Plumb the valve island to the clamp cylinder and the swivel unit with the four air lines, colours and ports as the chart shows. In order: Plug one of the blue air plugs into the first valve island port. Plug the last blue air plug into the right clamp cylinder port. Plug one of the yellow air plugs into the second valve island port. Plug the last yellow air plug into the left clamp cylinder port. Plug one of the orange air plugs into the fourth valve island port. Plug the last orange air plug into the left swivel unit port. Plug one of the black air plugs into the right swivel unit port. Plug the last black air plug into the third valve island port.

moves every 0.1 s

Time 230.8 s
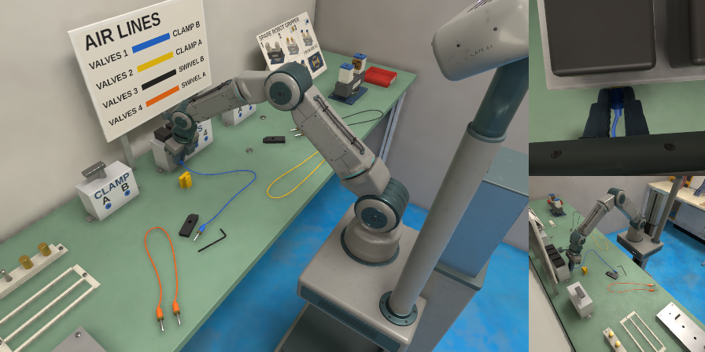C542 R429696488472594521559500581012e518602443

hold
hold
hold
hold
hold
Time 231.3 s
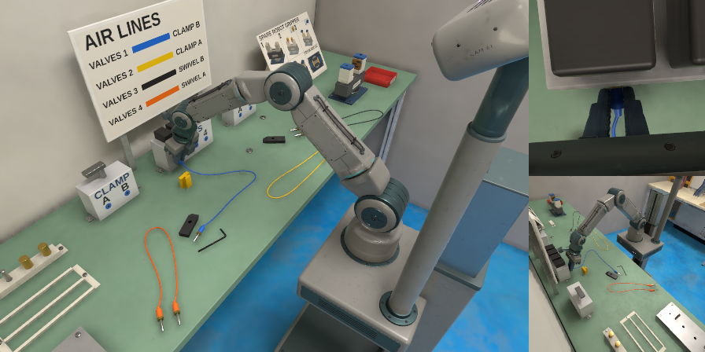C542 R429696488472594521559500581012e518602443

hold
hold
hold
hold
hold
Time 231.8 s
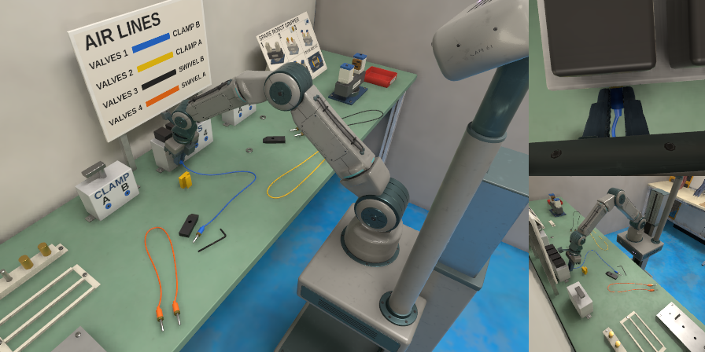C542 R429696488472594521559500581012e518602443

hold
hold
hold
hold
hold
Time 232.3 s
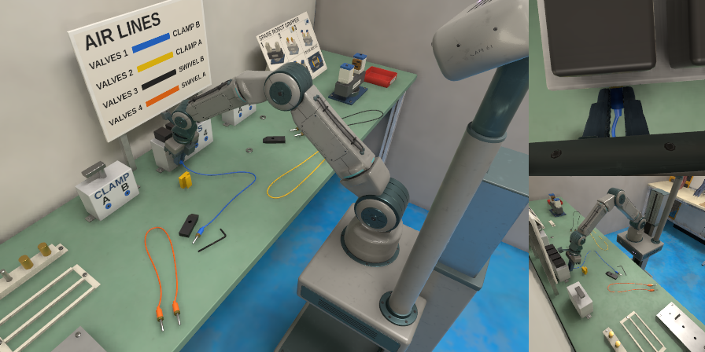C542 R429696488472594521559500581012e518602443

hold
hold
hold
hold
hold
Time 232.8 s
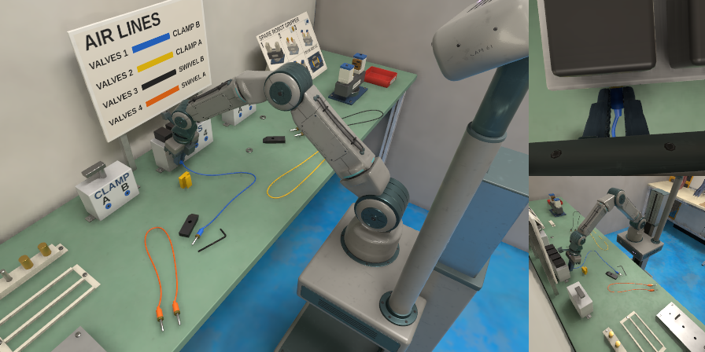C542 R429696488472594521559500581012e518602443

hold
hold
hold
hold
hold
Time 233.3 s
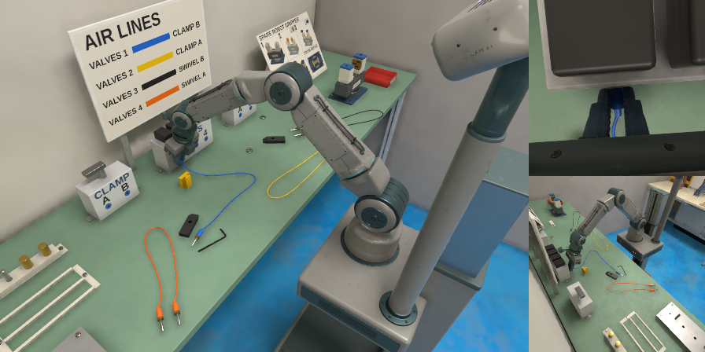C542 R429696488472594521559500581012e518602443

hold
hold
hold
hold
hold
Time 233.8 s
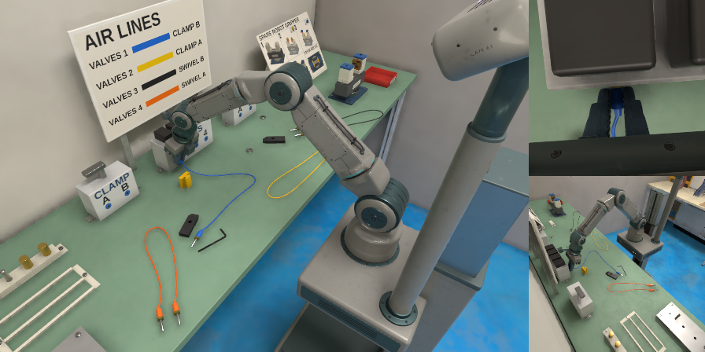C542 R429696488472594521559500581012e518602443

hold
hold
hold
hold
hold
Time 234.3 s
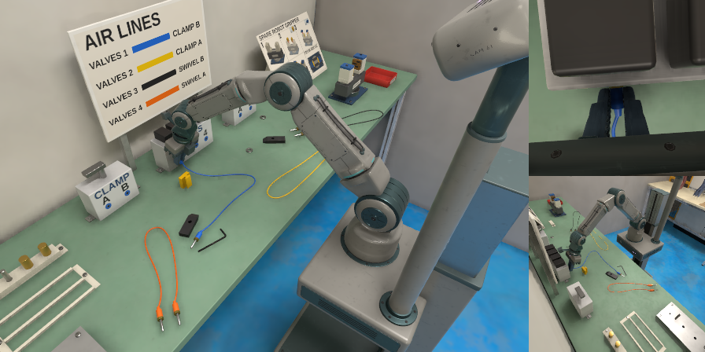C542 R429696488472594521559500581012e518602443

hold
hold
hold
hold
hold
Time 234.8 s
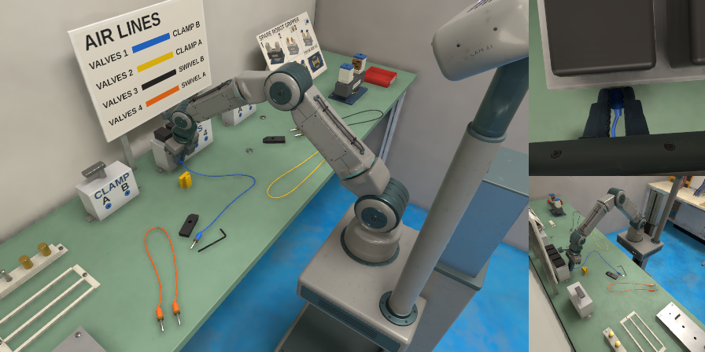C542 R429696488472594521559500581012e518602443

hold
hold
hold
hold
hold
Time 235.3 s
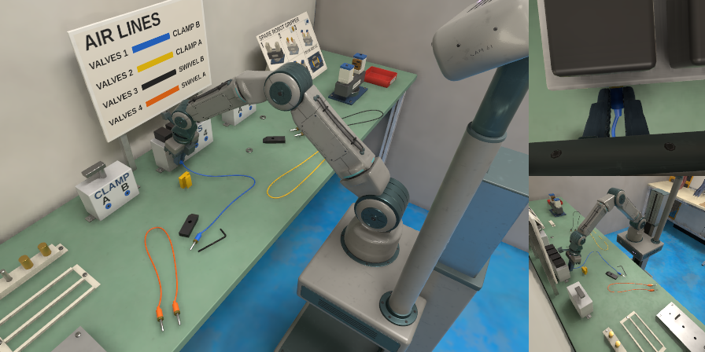C542 R429696488472594521559500581012e518602443

hold
hold
hold
hold
hold
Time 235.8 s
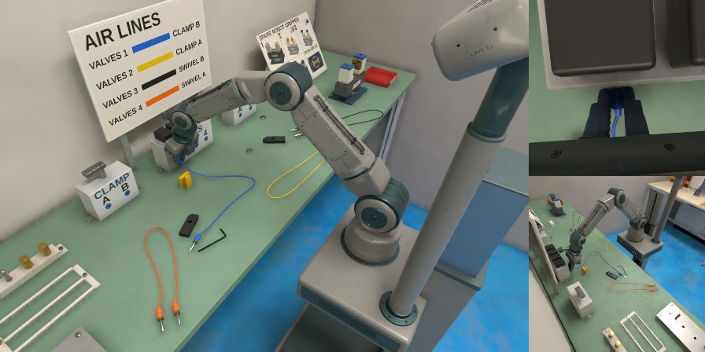C542 R429696488472594521559500581012e518602443

hold
hold
hold
hold
hold
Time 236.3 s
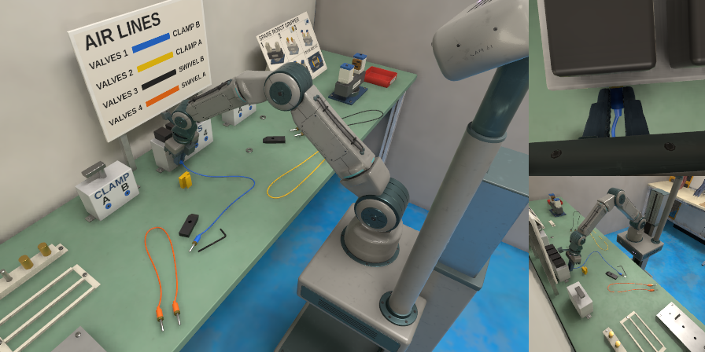C542 R429696488472594521559500581012e518602443

hold
hold
hold
hold
hold
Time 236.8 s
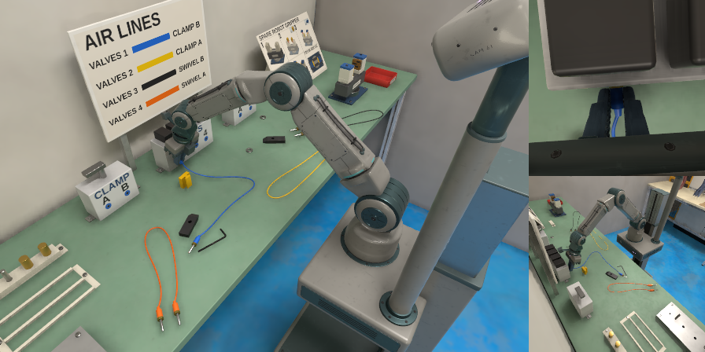C542 R429696488472594521559500581012e518602443

hold
hold
hold
hold
hold
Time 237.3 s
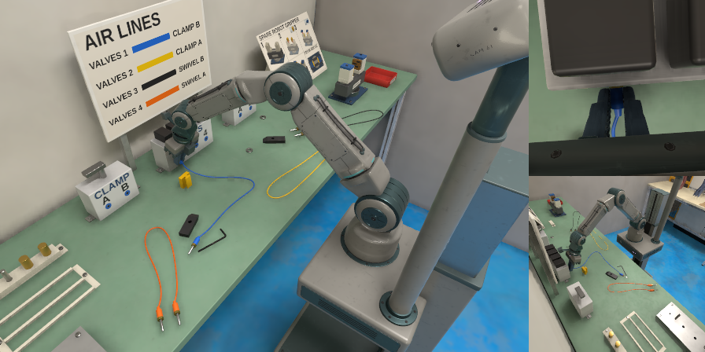C542 R429696488472594521559500581012e518602443

hold
hold
hold
hold
hold
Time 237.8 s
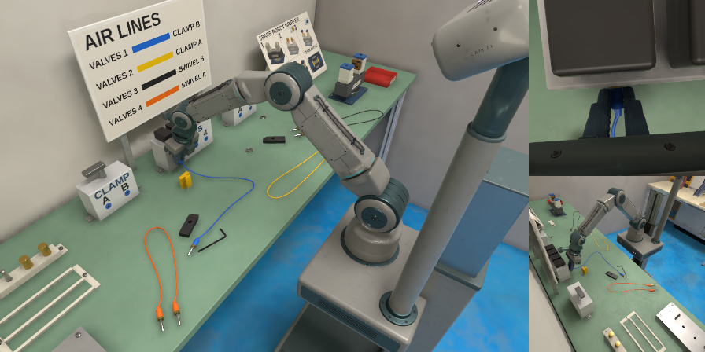C542 R429696488472594521559500581012e518602443

hold
hold
hold
hold
hold
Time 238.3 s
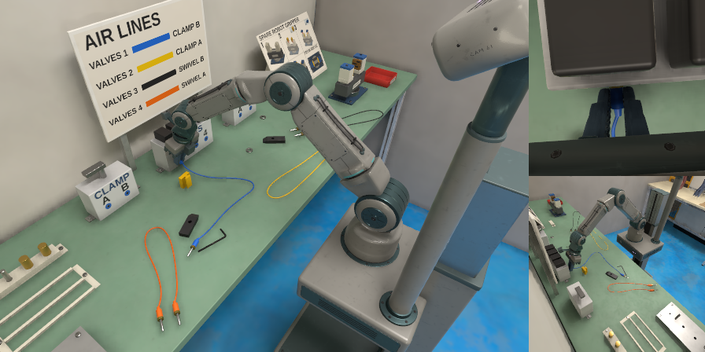C542 R429696488472594521559500581012e518602443

hold
hold
hold
hold
hold
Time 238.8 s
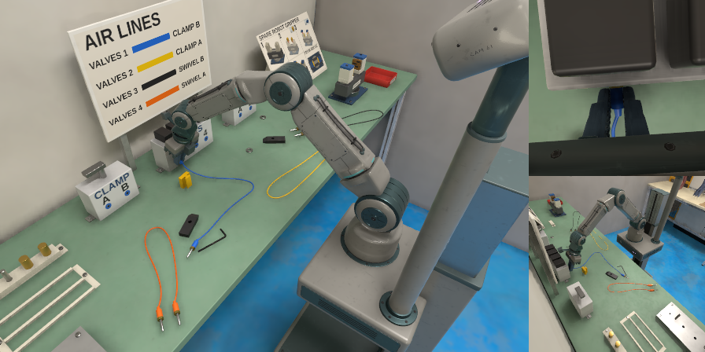C542 R429696488472594521559500581012e518602443

hold
hold
hold
hold
hold
